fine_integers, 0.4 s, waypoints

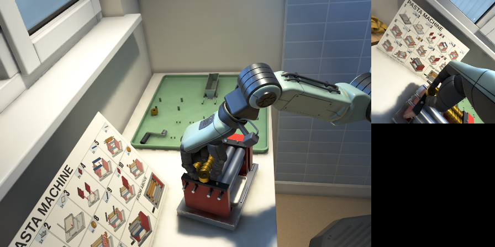R 269 606 153, 0 0 -100, 72 70 0, 9, tips 20 36 148, 22 75 150, 8 53 79, -14 49 71. Base. Camera -212 913 720, 70 -40 -59, -56 -82 -11
26885,60611,15319,-12236,-28917,-1,910,1960,3582,14823,2152,7539,14999,792,5266,7923,-1360,4928,7097,0,0,0

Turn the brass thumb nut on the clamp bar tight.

26852,60671,15389,-16187,-26882,-19,0,2269,5801,14108,2492,5353,14273,793,5366,7562,-1363,5100,6717,3,0,2
